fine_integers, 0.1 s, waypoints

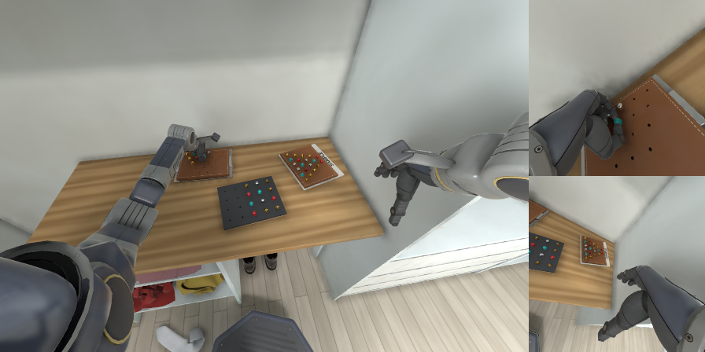R 390 -181 297, 0 0 -100, 100 2 0, 96, tips 15 -12 123, 21 106 124, 4 106 125, -13 107 122, -28 104 102. L 682 400 17, 0 0 -100, -95 -32 0, 2, tips 18 -34 106, 19 -57 108, 7 -46 62, -10 -43 56, -22 -42 51. Base. Camera 111 15 619, 65 13 -75, 19 -98 0
38983,-18055,29706,-21994,-22385,-15,9600,1495,-1205,12306,2111,10566,12424,395,10633,12532,-1255,10670,12162,-2815,10437,10222,68211,40042,1728,25526,-18299,42,214,1759,-3425,10620,1855,-5717,10769,651,-4560,6201,-980,-4259,5571,-2187,-4157,5064,0,0,0

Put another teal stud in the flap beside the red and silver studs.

38961,-18083,29708,-22027,-22415,68,9600,1492,-1200,12307,2112,10562,12425,393,10631,12533,-1256,10666,12164,-2816,10434,10224,68208,40022,1520,25525,-18303,46,0,1756,-3609,10523,1860,-5505,10656,654,-4562,6192,-1069,-4237,5587,-2136,-4116,5113,9,-24,-2
